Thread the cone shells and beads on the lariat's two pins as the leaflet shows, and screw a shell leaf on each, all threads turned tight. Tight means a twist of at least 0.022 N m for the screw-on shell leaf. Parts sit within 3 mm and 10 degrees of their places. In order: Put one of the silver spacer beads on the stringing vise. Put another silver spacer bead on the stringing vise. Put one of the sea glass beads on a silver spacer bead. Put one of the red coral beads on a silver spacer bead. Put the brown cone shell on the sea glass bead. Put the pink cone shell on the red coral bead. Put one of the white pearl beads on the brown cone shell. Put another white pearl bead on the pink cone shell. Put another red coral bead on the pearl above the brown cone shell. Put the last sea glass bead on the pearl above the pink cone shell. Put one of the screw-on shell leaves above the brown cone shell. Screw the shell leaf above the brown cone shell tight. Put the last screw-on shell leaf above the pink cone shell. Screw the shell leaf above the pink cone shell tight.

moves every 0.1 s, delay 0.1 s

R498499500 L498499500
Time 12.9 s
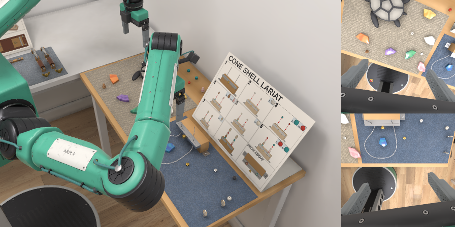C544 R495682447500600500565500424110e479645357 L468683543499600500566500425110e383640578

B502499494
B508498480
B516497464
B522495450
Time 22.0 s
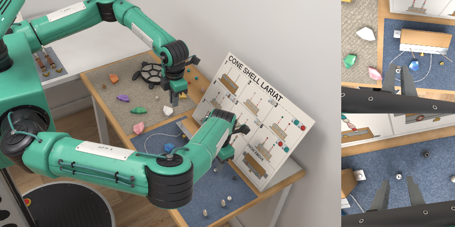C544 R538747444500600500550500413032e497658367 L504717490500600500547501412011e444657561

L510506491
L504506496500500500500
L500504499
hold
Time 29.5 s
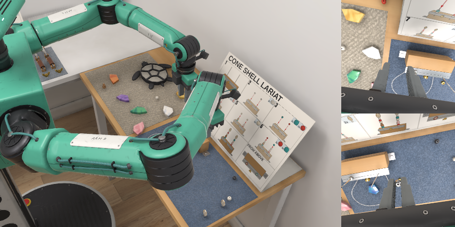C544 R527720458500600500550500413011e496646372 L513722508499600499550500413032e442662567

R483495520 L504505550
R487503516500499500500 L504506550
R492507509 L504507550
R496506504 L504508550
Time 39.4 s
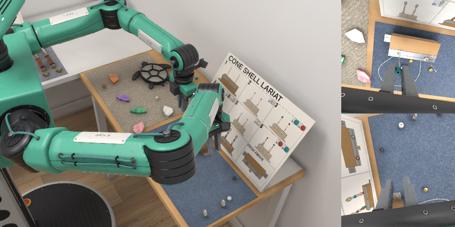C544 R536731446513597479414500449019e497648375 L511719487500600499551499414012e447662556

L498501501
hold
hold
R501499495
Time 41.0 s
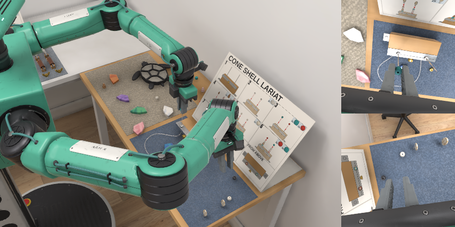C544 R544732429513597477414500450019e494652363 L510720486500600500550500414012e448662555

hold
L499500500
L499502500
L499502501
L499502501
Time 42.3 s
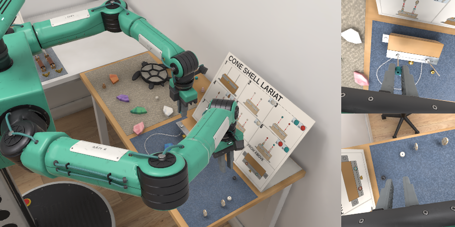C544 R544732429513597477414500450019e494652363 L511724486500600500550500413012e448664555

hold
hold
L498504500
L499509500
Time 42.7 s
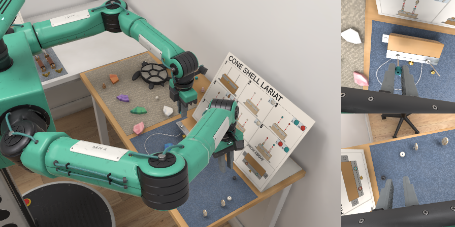C544 R544732429513597477414499450019e494652363 L511725486500600500550500414012e448664555

L499517500
L498523501
L498524501
L499521500
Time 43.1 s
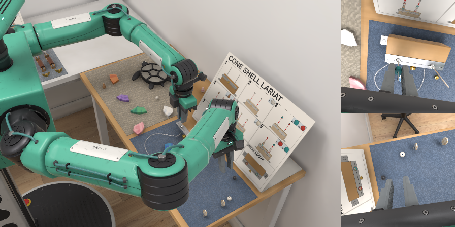C544 R544732429513597477414500450019e494652363 L511733486500600500550500413012e448668555

L499515500
L499508500
hold
hold
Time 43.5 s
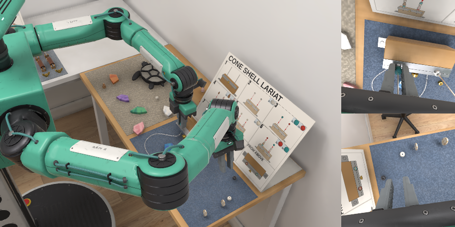C544 R544732429513597477414500450019e494652363 L511739486500600500550500413012e449672555

hold
L499499501500499500523
hold
hold
L498499500
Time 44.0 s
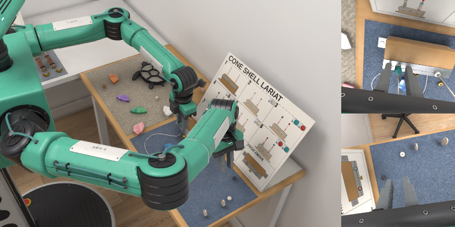C544 R544732429513597477414500450019e494652363 L511739486500600500551500414035e449672555

L498496500
L499489501
R498496501 L499478501
R498490501 L498466500
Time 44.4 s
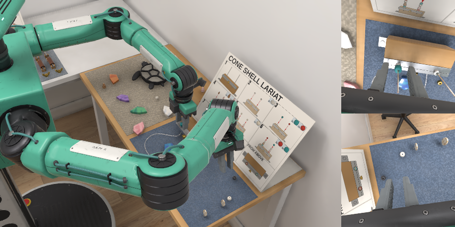C544 R544732429513597477414499450019e494652363 L511737486500600500551500414035e448671555

R494481504 L492462502
R488474511 L481467505
R483473520 L470476511
R480478529 L459486517
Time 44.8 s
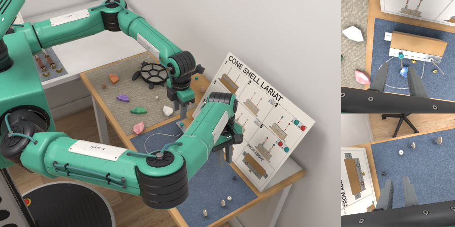C544 R542725431513597478414500450019e493649363 L507723487500600500551500414035e447663558

R480484535e506486526 L452494522
R481489538 L451498526e476495538
R482493538 L453500528
R483496539 L454502528
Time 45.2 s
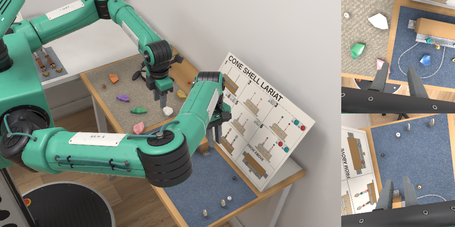C544 R534718446513597477414500450019e495643373 L488719497500600500551500414035e437660574

R484498540 L455505530
R486500540 L456506532
R486501541 L456507533
R487503541 L457508533e462504532
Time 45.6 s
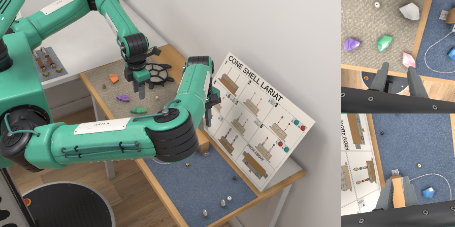C544 R528717464513597477414499450019e499642388 L469721510501600500551499414035e424660591

R488504541e503500541 L459510534e459505531
R490504540 L461511535e455508531
R491505540 L462512536
R492507540 L463513537
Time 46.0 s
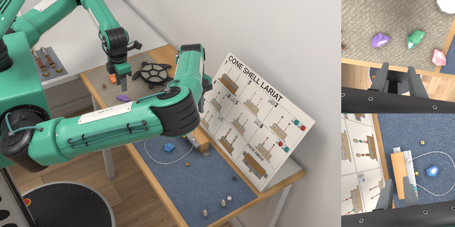C544 R523719482512597477414499450019e500642406 L451725525500600499551499414035e405663606

R493508540 L465515537
R494509540 L468516537
R496510539 L472519537501501500500e445511515
R498512539 L476522537e450511509
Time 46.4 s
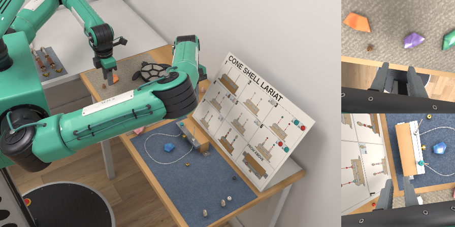C544 R520723501512597477414499450019e500646424 L435732542500600499551499414035e381669616

R500513538 L483522531e461512505
R503514538501500499500 L491523522e475509503
R506518536 L496520513e488509501
R510520533 L499513505
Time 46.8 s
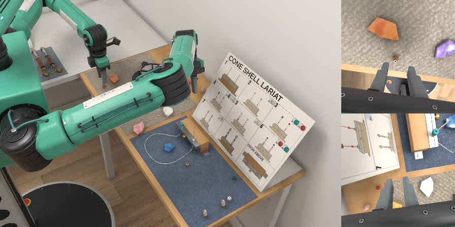C544 R520729519512597477413499450019e497652442 L428742556500600500550500413035e362673620

R514524527 L500507500
R519527519
R520527510
R517524501
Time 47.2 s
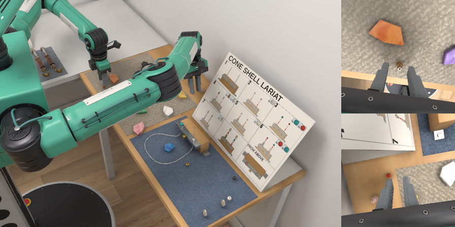C544 R527740532512597477413499450019e492664457 L427747558500600500550500413035e361675620

R513518495
R507512494
R503506496
hold
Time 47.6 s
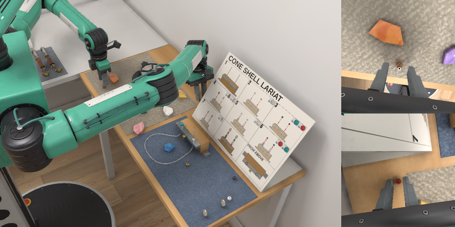C544 R532749531513597477413499450019e491671460 L428746558500600500550500413035e361675620

hold
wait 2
R500499498
R500499497 L500499498
R500499497
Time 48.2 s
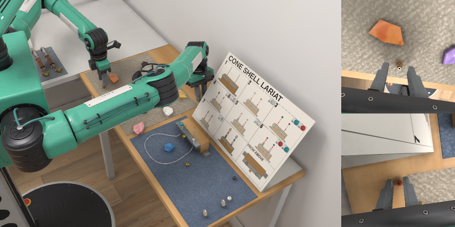C544 R533750531513597477414500450019e491672460 L427746558500600500550500414035e361675620

L500499498
hold
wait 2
R500501498
R501503498
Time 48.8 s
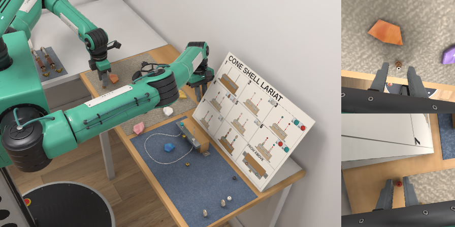C544 R533750531513597477414500450019e491672459 L428746557500600500550500413035e361675620

R500504499
R499504499
R499503499
R499503498
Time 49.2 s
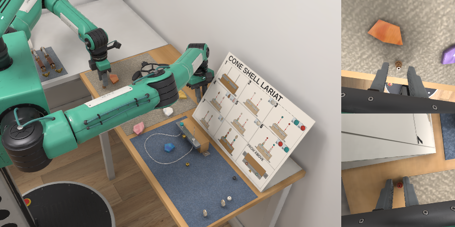C544 R533752531513597477414500450019e491673460 L428746557500600500550500413035e361675620

R499504498
R500504498
R499504499
R499504499
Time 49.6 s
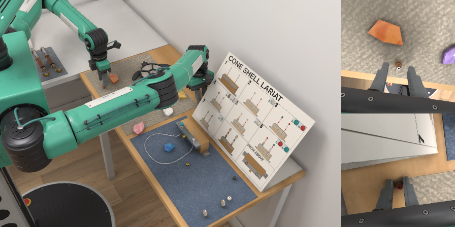C544 R533754531513597477414500450019e491674460 L428746557500600500550500414035e361675620

R499504499
R499499499
hold
hold
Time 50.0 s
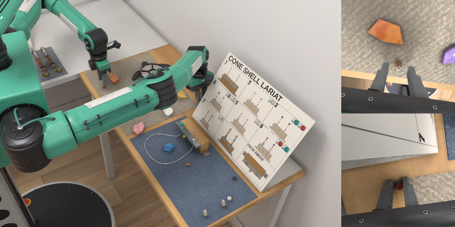C544 R533754531513597477414500450019e490675460 L428746557500600500550500413035e361675620

R500499498
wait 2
R499499499
R498499499500500500481
hold
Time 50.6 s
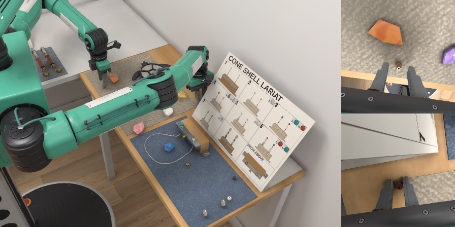C544 R533754531513597477414500450019e491675460 L428746557500600500550500413035e361675620

hold
hold
R499498499
R498493499
R497486498
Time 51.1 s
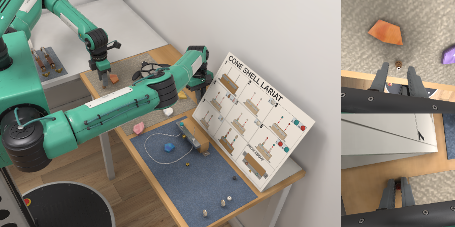C544 R533754531513597477414500450012e490675460 L428746557500600500550500413035e361675620

R492476495500499500500
R488469493500497500500
R487470490500491500500
R487476488500485500500
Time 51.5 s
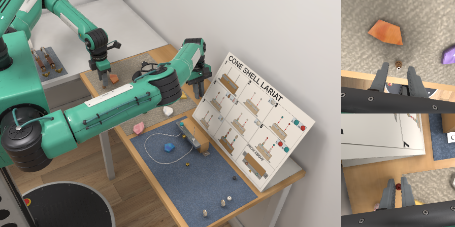C544 R529743529514597478416500446012e493667456 L428746557500600500550500413035e361675620

R488480486500483500500
R489481484499483501500
R490482482499482501500
R490484481500482500500
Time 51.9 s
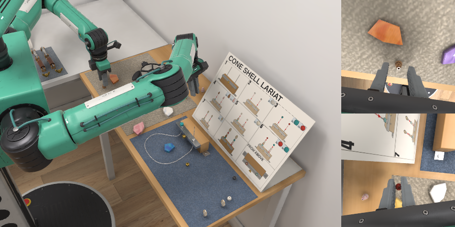C544 R524734523519596482433500426012e497657445 L428746557500600500550500413035e361675620

R490485480500483500500
R491486479500483501500
R492487478500483501500
R493487477500483500500
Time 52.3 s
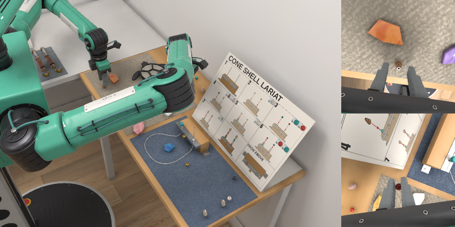C544 R520728515523597489456500410012e500650433 L428746557500600500550500413035e361675620

R493488477499482500500
R493489477499482500500e502490472
R495490476500483500500e501490472
R496490475500483500500e502495469
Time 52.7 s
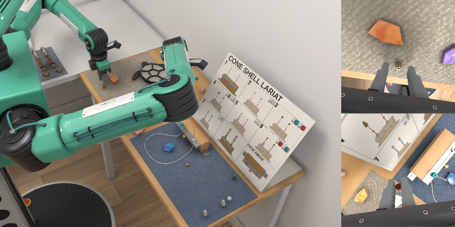C544 R517723505526596495482500402012e501645419 L428746557500600500550500413035e361675620

R496491475500483501500e502499468
R497492475499483501500
R498492475499483500500
R498492475500482500500
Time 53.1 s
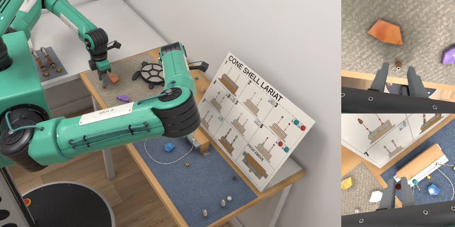C544 R516720494526597502509500400012e501643405 L428746557500600500550500413035e361675620

R499493474500482500500
R500494474500483500500
R501495475500483501500
R503496474500484501500
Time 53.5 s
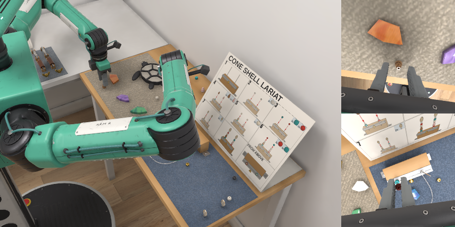C544 R515717483525596509536500407012e500644389 L428746557500600500550500413035e361675620

R506498473500488500500e493503470
R508499473500493500500e493503474
R510502478499496500500
R511506484499499500500
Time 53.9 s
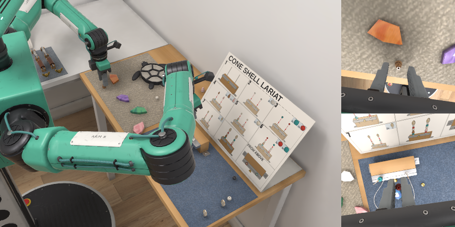C544 R518716472522597513550500414012e497646374 L428746557500600500550500413035e361675620

R508507492
R503505497
R500502499
hold
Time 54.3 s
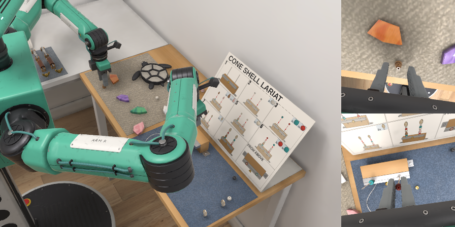C544 R522719469522597513551500414012e496648371 L428746557500600500550500414035e361675620

hold
hold
hold
R499499500
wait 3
R500501500
R500502500
R500503500
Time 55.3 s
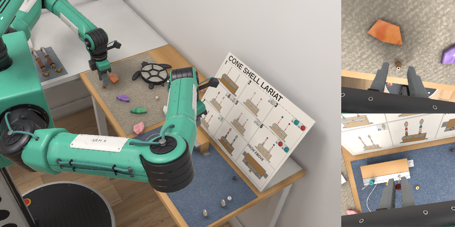C544 R522719469522597513550500414012e496649371 L428746557500600500550500413035e361675620

R500504500
R499504500
R499503499
R499503499
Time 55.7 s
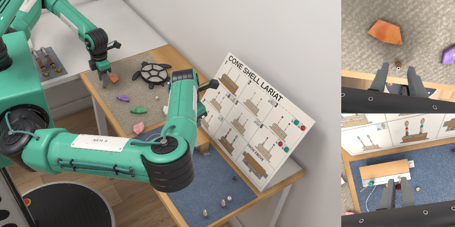C544 R522721470522597513550500414012e497649372 L428746557500600500550500414035e361675620

R499503499
R499503499
R499503499
R499503500
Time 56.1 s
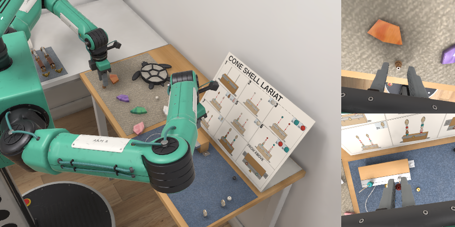C544 R522723469522597513550500414012e497650372 L428746557500600500550500413035e361675620

hold
hold
hold
R500503499
R500509499
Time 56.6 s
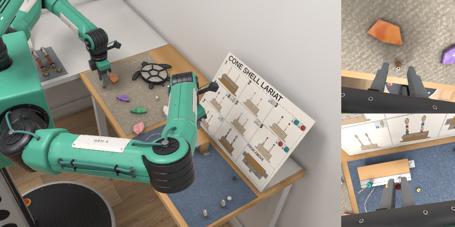C544 R522724469522597513550500414012e497651372 L428746557500600500550500413035e361675620

R500518499
R499524500
R499524500
R499520499e503507504
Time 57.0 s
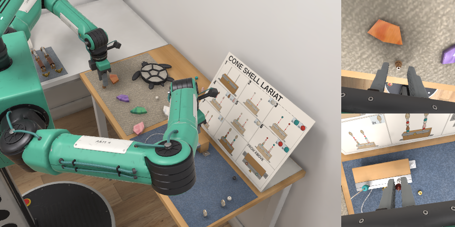C544 R522732469522597513551500414012e499654373 L428746557500600500550500414035e361675620

R499514499e502504503
R499508500e502504504
R500503500e501501501
hold
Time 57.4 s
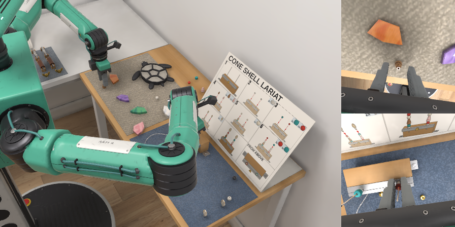C544 R522738469522597513551500414012e499657374 L428746557500600500550500413035e361675620

hold
hold
L499500499
L499502498
L499504497
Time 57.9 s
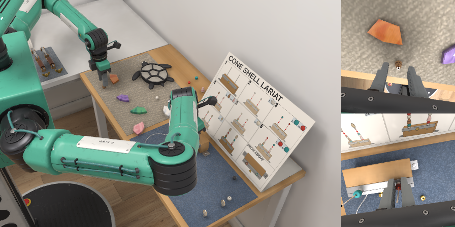C544 R522739469522597513550500414012e499656374 L428747557500600500550500414035e361675620

L499504498
L499504499
L499505500
L499505500
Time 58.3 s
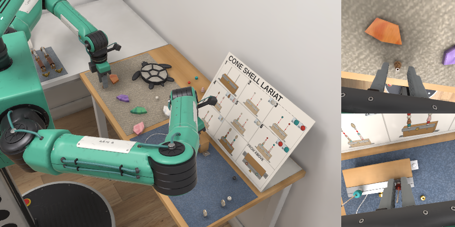C544 R522739469522597513550500414012e499656374 L427749557500600500550500413035e362676620

L499505499
L500504499
L500504500
L499505500
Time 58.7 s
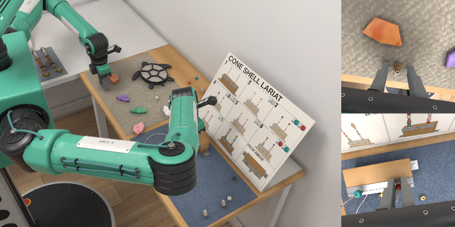C544 R522739469522597513550500414012e499656374 L428751557500600500550500413035e362677620

L499505499
L499504499
L500504500
L500504500
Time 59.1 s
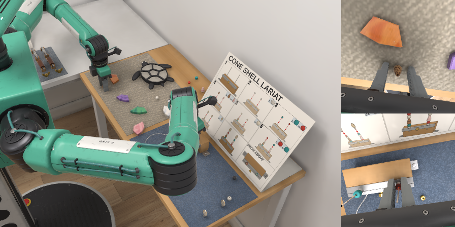C544 R522739469522597513550500414012e499656374 L427754557500600500550500413035e363678620

L499499500
hold
hold
L500499499
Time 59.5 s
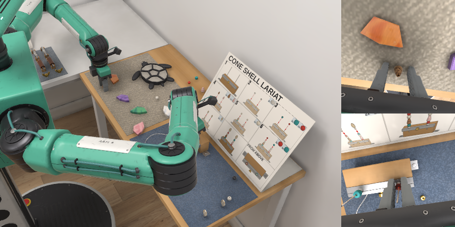C544 R522739469522597513550500414012e499656374 L427754557500600500550500413035e363678620

hold
hold
R499499499500500500520 L500499500500500500464
hold
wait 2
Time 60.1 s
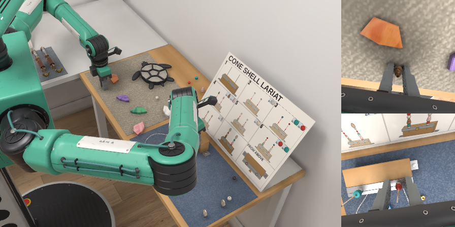C544 R522739469522597513550500414032e499656374 L428754557500600500550500413015e363678620

R499498500 L499498499
R499494500 L499493499
R499487499 L501485498
R499475499 L507474493
